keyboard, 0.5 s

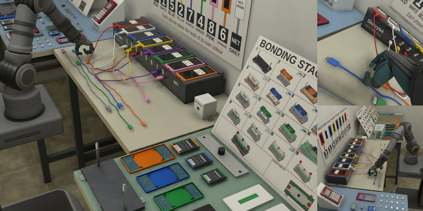R -333 792 1679, -14 98 16, 91 6 41, 9, tips 14 24 90, 15 55 92, 5 36 63. Base. Camera 802, 1 54 84, 100 -2 0

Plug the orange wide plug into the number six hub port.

> d11 f6 s26
